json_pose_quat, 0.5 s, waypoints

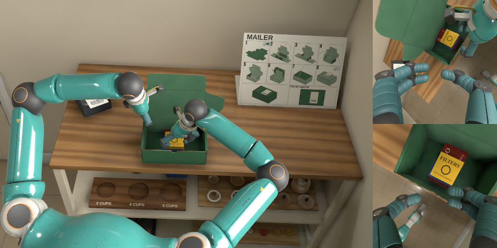R 547 -74 117, 18 28 -94, 68 -73 -9, 47, tips 0 -34 131, 12 30 130, -12 31 131. L 521 30 274, 47 1 -89, -70 -60 -38, 20, tips 0 19 129, 12 -18 130, -12 -18 130. Base. Camera -358 -273 1234, 66 12 -74, 23 -97 4
{"right": {"position": [0.547, -0.074, 0.117], "rotation": [0.102, -0.919, -0.356, -0.135], "gripper": 0.047, "thumb": [0.000, -0.034, 0.131], "index": [0.012, 0.030, 0.130], "middle": [-0.012, 0.031, 0.131]}, "left": {"position": [0.521, 0.030, 0.274], "rotation": [0.110, -0.869, 0.432, -0.213], "gripper": 0.020, "thumb": [0.000, 0.019, 0.129], "index": [0.012, -0.018, 0.130], "middle": [-0.012, -0.018, 0.130]}, "base": [0.000, 0.000, 0.000]}

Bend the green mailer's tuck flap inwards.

{"right": {"position": [0.571, -0.127, 0.114], "rotation": [0.125, -0.880, -0.432, -0.154], "gripper": 0.034, "thumb": [0.000, -0.026, 0.129], "index": [0.012, 0.024, 0.130], "middle": [-0.012, 0.024, 0.131]}, "left": {"position": [0.629, 0.008, 0.305], "rotation": [0.143, -0.770, 0.565, -0.259], "gripper": 0.028, "thumb": [0.000, 0.023, 0.129], "index": [0.012, -0.022, 0.130], "middle": [-0.012, -0.022, 0.130]}}
